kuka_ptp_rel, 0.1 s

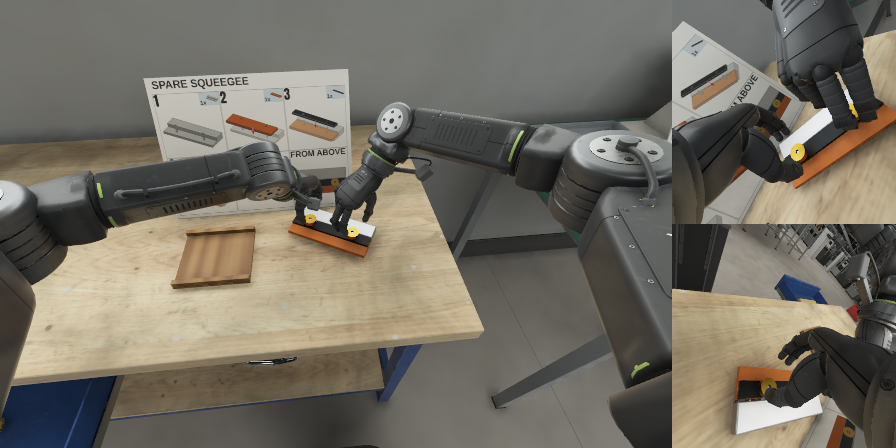R joints 88 28 -102 70 133 -73 -89, 528 -80 957, -2 2 -100, -50 86 3, 42, tips 13 12 104, 20 67 105, 5 66 105, -8 34 56, -18 33 50. L joints 84 28 -95 96 54 -56 52, 573 11 957, 2 -1 -100, -89 46 -2, 42, tips 12 -12 105, 20 -67 105, 5 -67 105, -8 -34 56, -18 -32 50. Torso joints 747. Base. Head -5 49. Camera 134 -7 1415, 65 -6 -75, -9 -100 0

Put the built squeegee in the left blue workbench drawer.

R: PTP_REL {A1 -0.21, A2 -0.18, A3 0.03, A4 -0.33, A5 -0.06, A6 0.01, A7 -0.17}
R: GRIP(42.4)
L: PTP_REL {A1 -0.24, A2 -0.18, A3 0.02, A4 -0.27, A5 -0.19, A6 0.11, A7 -0.02}
L: GRIP(42.1)
